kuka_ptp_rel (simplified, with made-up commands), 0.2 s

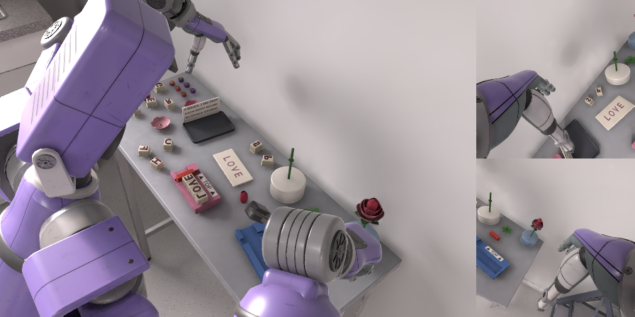R joints 116 97 -41 126 99 -95 32, 353 -364 1152, 0 0 -100, 100 0 0, 71, tips 15 -12 123, 15 105 124, 6 43 74, -10 40 67. L joints 125 59 -62 106 85 -87 26, 523 220 1132, 0 0 -100, -93 36 0, 96, tips 15 12 123, 21 -106 124, 4 -106 125, -13 -107 122. Torso joints 384. Base. Camera 48 -531 1718, 42 56 -72, 81 -59 1

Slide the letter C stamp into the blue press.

R: PTP_REL {A1 -0.69, A2 -1.73, A3 0.30, A4 1.84, A5 -0.51, A6 0.36, A7 2.32}
R: GRIP(55.8)
R: SET_thumb({thumb_x 0.0, thumb_y 8.7, thumb_z 0.2})
R: SET_index({index_x 0.0, index_y -8.7, index_z 0.2})
L: PTP_REL {A1 -0.03, A2 -0.03, A3 -0.02, A4 -0.06, A5 -0.02, A6 0.03, A7 -0.03}
